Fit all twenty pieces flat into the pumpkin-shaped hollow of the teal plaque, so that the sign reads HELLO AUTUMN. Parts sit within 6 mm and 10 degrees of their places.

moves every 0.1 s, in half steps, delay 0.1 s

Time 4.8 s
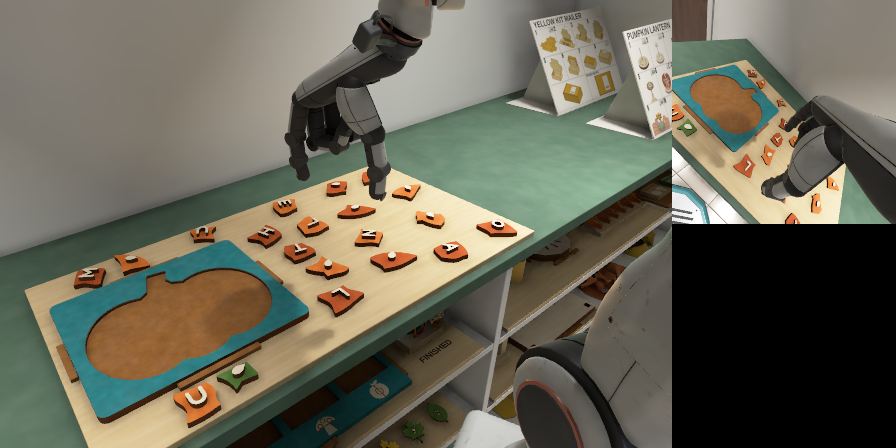C530 R498574408504600496422506562070t522504677i522629678m509562606r486557594l470555585e558496297

R510524549487532483500t500511500i500487498
R515528556490536490500t500509498i500487490
R520530561497542495500t500509493i501488482
R527532569500546498500t500510485i502489482
R528534571504550499500i502490490
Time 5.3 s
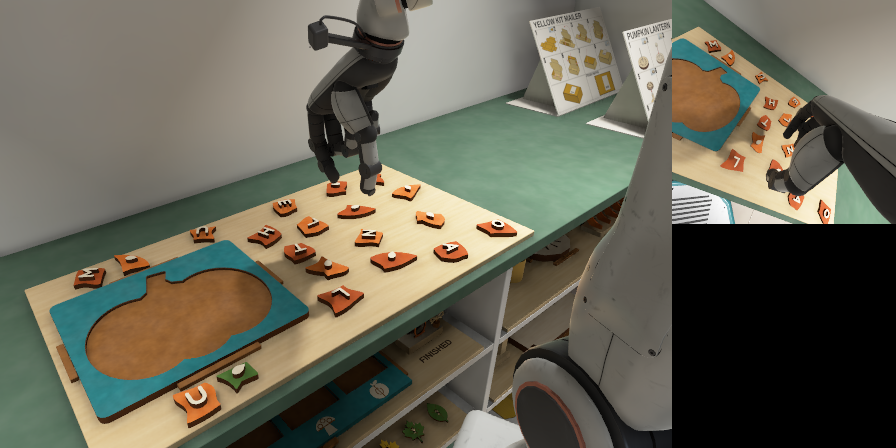C530 R502583424510598480451522584037t522523672i523603662m509562606r486557594l470555585e551494316

R530536574504552499500t500503492i501490497
R530536572506550499500t501506492i500495500
R530536572506550499500t502512493i500495500
R531536570508550500500i501495500
R529536565513548499500t502508499
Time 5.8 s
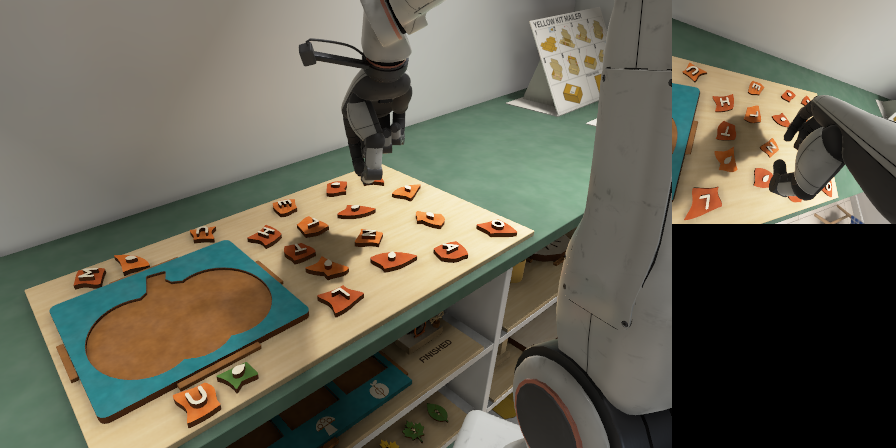C530 R510593444500598479496521598018t523537655i524592657m509561605r486557594l470555585e547496331

R527534557515544497500t500503500
R524534550519540496500t500501500
R525534548522538492500t500502500
R524532550522540490500t500499500
R526530554520544490500t500503498i500496498m500500498r500501499l500500498
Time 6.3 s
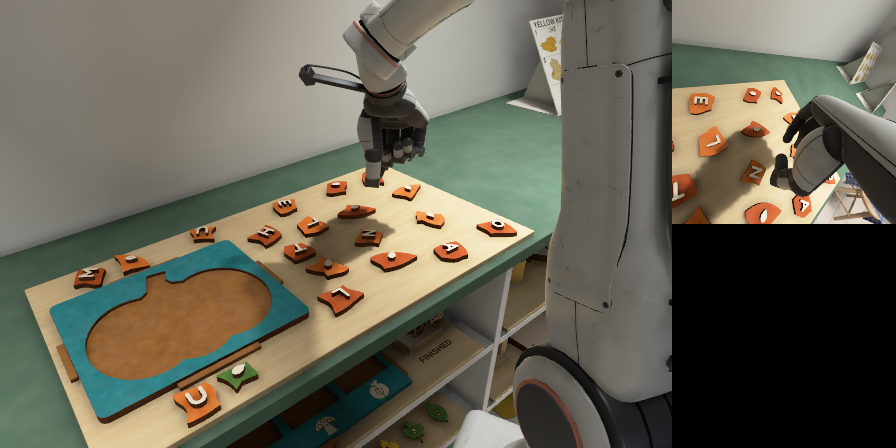C530 R517603460498600494535507593011t524543655i525589657m509561605r486557594l470555585e543498341

R531528566518552490500t500502500i499499500m500501500r500501500l501500500
R537526577515560489500t500503499i500497499m500501500r500500499l501500500
R541522580508562491500t500501501i500501501m500500502r500500501
R541520580506564493500i500501500m500500501
R538520573503560495500
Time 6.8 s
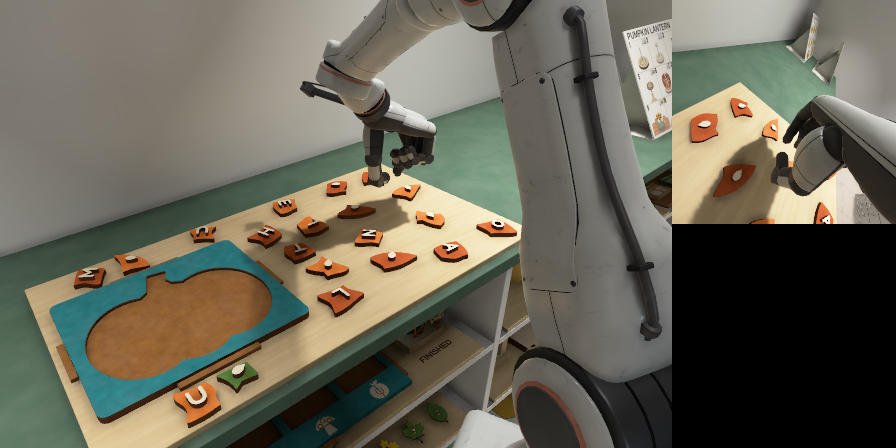C530 R525610478504600504573494568008t524545654i525587656m509562605r486557593l470555584e536507359

R534522564503554496500
R528522551503544496500
R521524535500532498500
R512520519500518498500
R507514507502508498500
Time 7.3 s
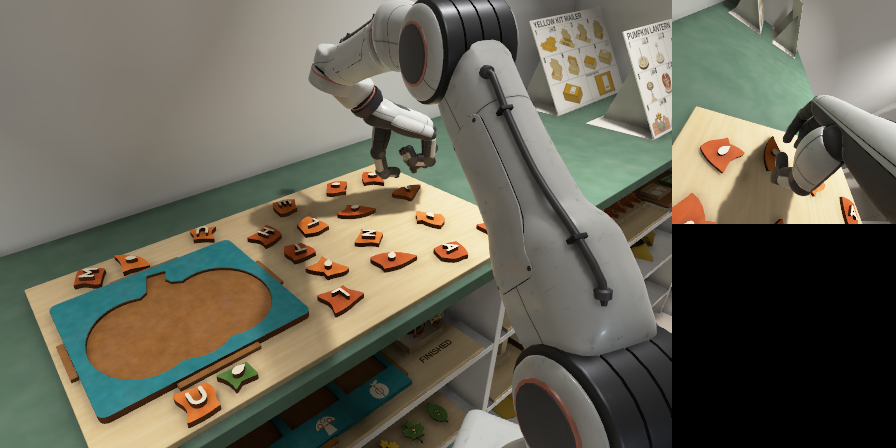C530 R534617494509600502596491526009t524545655i525589657m509562605r486557594l470555584e530531384

hold
R500500498
hold
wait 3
R501496496
R501494494
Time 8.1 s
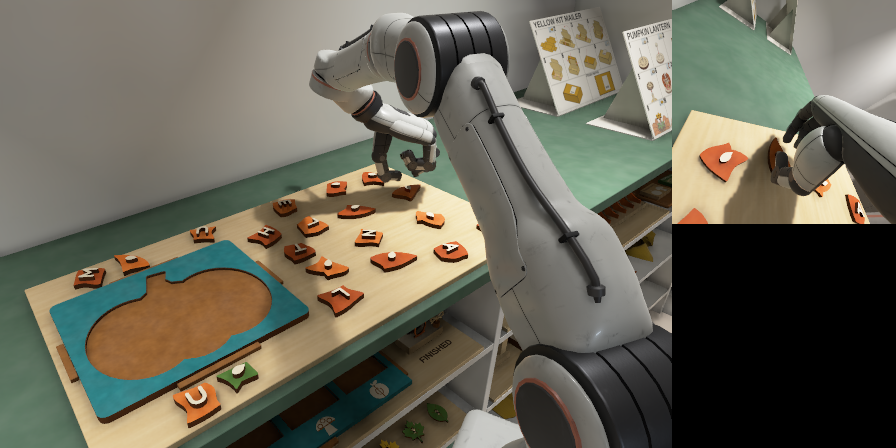C530 R534618495509600502596490525009t524545655i525589657m509562605r486557594l470555584e529532384

hold
hold
hold
hold
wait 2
R505506495
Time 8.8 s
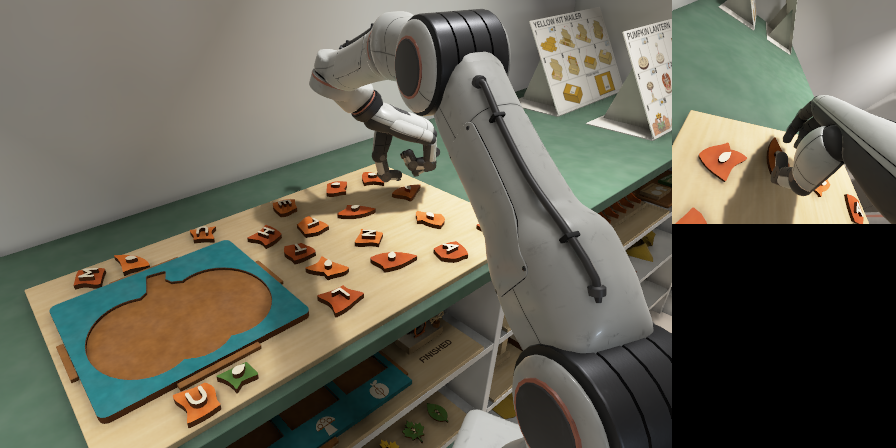C530 R534618495509600502596490525009t524545655i525589657m509562605r486557594l470555584e529531384

R508514491500500502500
R510518490
R508516491500498502500
R506510493
R501500496500500500500
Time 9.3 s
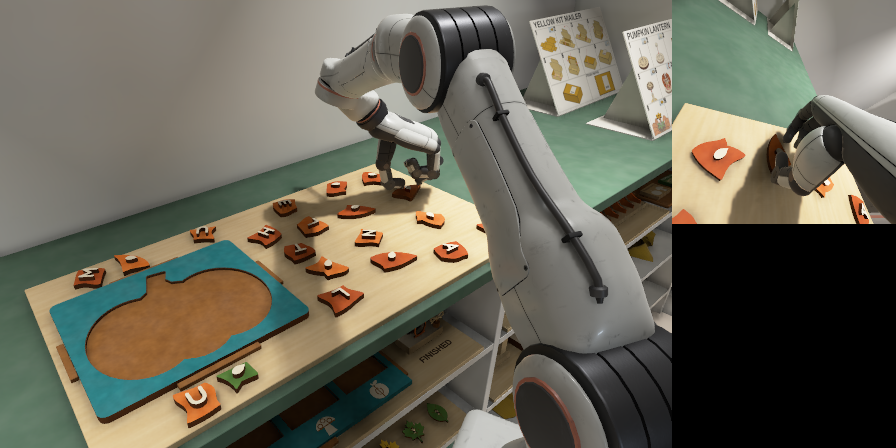C530 R536623493508600502596492525009t524545655i525589657m509562605r486557594l470555584e531530384

hold
hold
R500498498
R500502498
R500504498
R500506498
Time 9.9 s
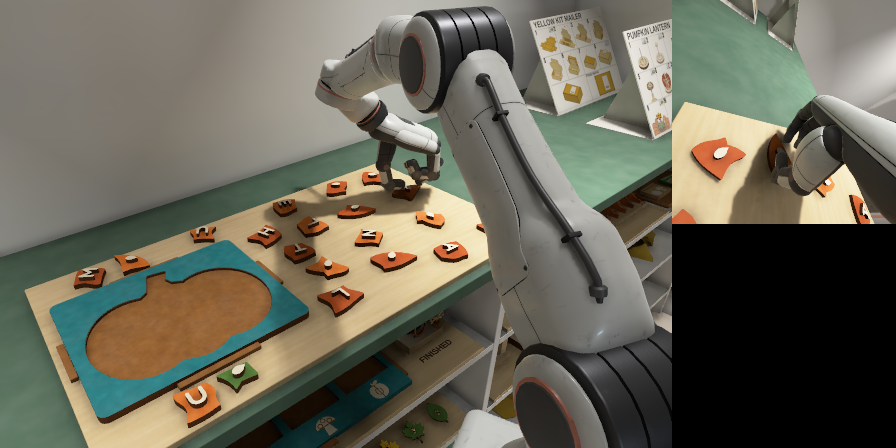C530 R536623493508600502596492525009t524545655i525589657m509562605r486557594l470555584e530531384

R500506498
R500506498
R500504498
R500498498
hold
hold
Rt501499500
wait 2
R501496496
R498494498500500498500
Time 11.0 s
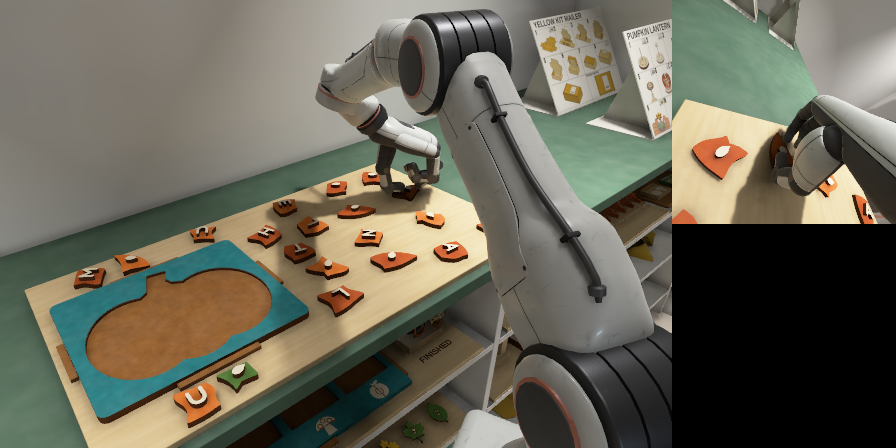C530 R536625493508600502596492525009t525545654i525589657m509562605r486557594l470555584e530531384

R494492499
hold
hold
hold
Rt499505500i500495500
R500496498
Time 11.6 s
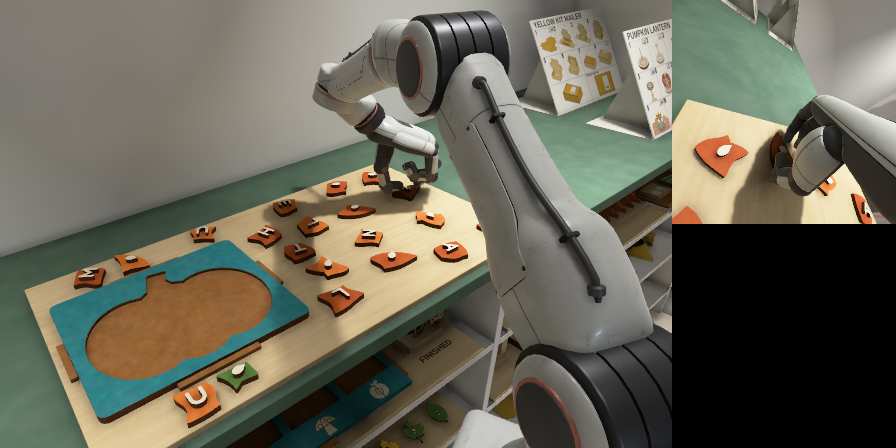C530 R535624493509600502596491525008t525546654i525588657m509562605r486557594l470555584e530532384

Ri501495500
R500496498t500503500i501495500
Ri500495500
Rt500503500i500495500
Rt500503500i500495500
